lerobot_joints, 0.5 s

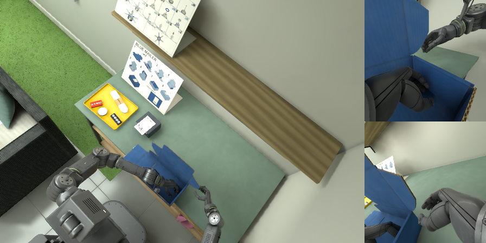R joints 34 59 -41 87 119 -48 12, 530 -235 102, -20 86 -48, 98 14 -17, 18, tips 15 32 101, 17 59 104, 3 67 104, -10 72 102, -23 74 91. L joints 44 17 -74 96 37 -40 66, 446 -150 26, -24 -62 -75, -92 39 -2, 22, tips 12 -22 104, 18 -57 105, 3 -57 105, -11 -57 102, -23 -58 92. Torso joints 699. Base. Camera 186 -206 1505, 39 20 -90, 67 -73 12
{"right_j1.pos": 33.6, "right_j2.pos": 59.4, "right_j3.pos": -41.2, "right_j4.pos": 87.5, "right_j5.pos": 119.4, "right_j6.pos": -47.9, "right_j7.pos": 12.1, "right_grip.pos": 22, "right_thumb_x.pos": 14.8, "right_thumb_y.pos": 32.1, "right_thumb_z.pos": 100.8, "right_index_x.pos": 17.1, "right_index_y.pos": 58.9, "right_index_z.pos": 104.3, "right_middle_x.pos": 3.2, "right_middle_y.pos": 66.7, "right_middle_z.pos": 104.2, "right_ring_x.pos": -10.4, "right_ring_y.pos": 72.1, "right_ring_z.pos": 102.5, "right_little_x.pos": -23.3, "right_little_y.pos": 73.8, "right_little_z.pos": 91.5, "left_j1.pos": 44.2, "left_j2.pos": 17.2, "left_j3.pos": -73.6, "left_j4.pos": 96.4, "left_j5.pos": 37.2, "left_j6.pos": -40.3, "left_j7.pos": 66.4, "left_grip.pos": 28, "left_thumb_x.pos": 12.3, "left_thumb_y.pos": -21.9, "left_thumb_z.pos": 104.0, "left_index_x.pos": 17.7, "left_index_y.pos": -56.6, "left_index_z.pos": 105.4, "left_middle_x.pos": 3.4, "left_middle_y.pos": -56.9, "left_middle_z.pos": 105.2, "left_ring_x.pos": -11.0, "left_ring_y.pos": -56.5, "left_ring_z.pos": 101.6, "left_little_x.pos": -23.4, "left_little_y.pos": -58.0, "left_little_z.pos": 91.5, "t1.pos": 698.9, "forward.pos": 0.0, "left.pos": 0.0, "turn_left.pos": 0.0}

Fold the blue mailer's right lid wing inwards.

{"right_j1.pos": 38.3, "right_j2.pos": 66.9, "right_j3.pos": -41.3, "right_j4.pos": 99.2, "right_j5.pos": 110.7, "right_j6.pos": -47.8, "right_j7.pos": 19.5, "right_grip.pos": 65, "right_thumb_x.pos": 12.5, "right_thumb_y.pos": 6.7, "right_thumb_z.pos": 104.8, "right_index_x.pos": 17.4, "right_index_y.pos": 71.6, "right_index_z.pos": 105.5, "right_middle_x.pos": 3.2, "right_middle_y.pos": 71.0, "right_middle_z.pos": 105.6, "right_ring_x.pos": -10.4, "right_ring_y.pos": 71.8, "right_ring_z.pos": 102.5, "right_little_x.pos": -23.4, "right_little_y.pos": 74.0, "right_little_z.pos": 91.4, "left_j1.pos": 44.0, "left_j2.pos": 17.0, "left_j3.pos": -73.9, "left_j4.pos": 95.5, "left_j5.pos": 38.0, "left_j6.pos": -39.8, "left_j7.pos": 66.2, "left_grip.pos": 27, "left_thumb_x.pos": 12.2, "left_thumb_y.pos": -22.0, "left_thumb_z.pos": 104.0, "left_index_x.pos": 17.8, "left_index_y.pos": -56.3, "left_index_z.pos": 105.0, "left_middle_x.pos": 3.3, "left_middle_y.pos": -57.3, "left_middle_z.pos": 106.0, "left_ring_x.pos": -12.2, "left_ring_y.pos": -60.2, "left_ring_z.pos": 102.8, "left_little_x.pos": -29.2, "left_little_y.pos": -57.0, "left_little_z.pos": 92.1, "t1.pos": 698.5, "forward.pos": 0.0, "left.pos": 0.0, "turn_left.pos": 0.0}
